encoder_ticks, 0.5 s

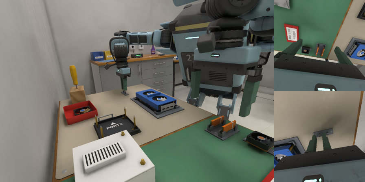R joints 136 71 -120 124 87 -76 73, 408 -341 41, 0 0 -100, -35 -94 0, 19. L joints 118 32 -81 86 -91 98 -146, 571 172 138, 0 -1 -100, -35 -94 1, 110. Torso joints 374. Base. Camera 912 239 274, -69 -65 -32, -67 74 -6
3598,2853,685,3460,3034,1188,2878,19,3394,2409,1127,3028,1010,3164,386,110,374,0,0,2048

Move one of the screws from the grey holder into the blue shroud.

3586,2850,682,3457,3024,1199,2880,20,3394,2410,1125,3027,1008,3163,385,110,374,0,0,2048
